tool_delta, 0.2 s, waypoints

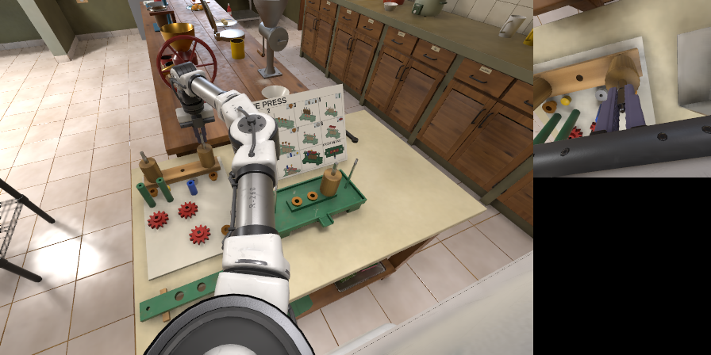R -230 523 644, -1 100 0, 93 1 36, 9. Base. Head -22 49. Camera 681, 0 75 66, 100 0 0

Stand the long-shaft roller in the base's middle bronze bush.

R487505460500500500491 B500500500
